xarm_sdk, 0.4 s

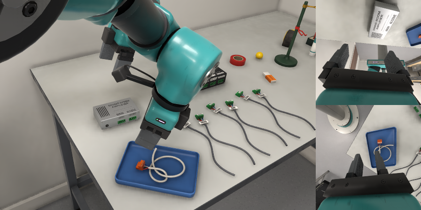R 602 -153 167, -20 29 -94, 83 55 -1, 33. L 729 123 164, -33 11 -94, -31 -95 0, 94. Camera 293 -461 574, 58 54 -61, 70 -71 5
right.set_servo_cartesian([601.8, -153.0, 166.5, -179.5, -20.4, 123.4])
right.set_gripper_position(296)
left.set_servo_cartesian([729.3, 123.4, 164.1, -179.9, 20.6, -18.0])
left.set_gripper_position(847)

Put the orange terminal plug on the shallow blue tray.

right.set_servo_cartesian([600.8, -154.3, 168.7, -179.4, -20.5, 123.3])
left.set_servo_cartesian([729.3, 123.4, 164.2, -179.9, 20.6, -18.0])
